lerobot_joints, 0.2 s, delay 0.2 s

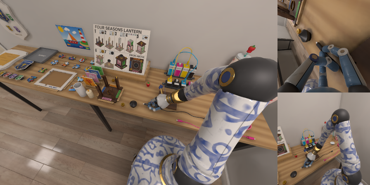R joints 6 22 10 133 67 46 35, 386 199 18, -1 71 -70, 3 -70 -71, 14, tips 0 29 102, 8 0 143, -8 0 143. Torso joints 413. Base. Camera 12 171 630, 59 16 -79, 27 -96 0
{"j1.pos": 5.7, "j2.pos": 22.2, "j3.pos": 10.3, "j4.pos": 133.0, "j5.pos": 66.5, "j6.pos": 46.2, "j7.pos": 35.0, "grip.pos": 10, "thumb_x.pos": 0.0, "thumb_y.pos": 28.8, "thumb_z.pos": 102.3, "index_x.pos": 8.3, "index_y.pos": -0.2, "index_z.pos": 143.0, "middle_x.pos": -8.0, "middle_y.pos": 0.0, "middle_z.pos": 142.9, "t1.pos": 412.6, "forward.pos": 0.0, "left.pos": 0.0, "turn_left.pos": 0.0}

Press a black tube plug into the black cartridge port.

{"j1.pos": 5.7, "j2.pos": 21.8, "j3.pos": 10.3, "j4.pos": 133.0, "j5.pos": 66.3, "j6.pos": 46.3, "j7.pos": 35.4, "grip.pos": 0, "thumb_x.pos": 0.0, "thumb_y.pos": 28.9, "thumb_z.pos": 102.2, "index_x.pos": -4.7, "index_y.pos": 0.3, "index_z.pos": 136.9, "middle_x.pos": 4.0, "middle_y.pos": -0.3, "middle_z.pos": 136.2, "t1.pos": 412.7, "forward.pos": 0.0, "left.pos": 0.0, "turn_left.pos": 0.0}
